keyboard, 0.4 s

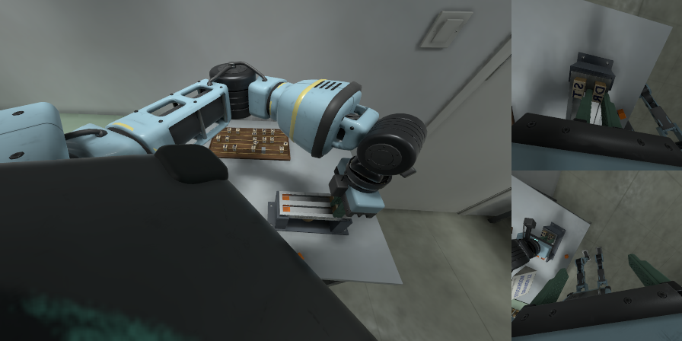R 315 85 -15, 0 100 0, 65 0 -76, 110. L 198 379 188, 0 100 0, -7 0 -100, 17. Base. Head 50 51. Camera 479, 0 78 63, 100 0 0

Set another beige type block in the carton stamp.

L> z15
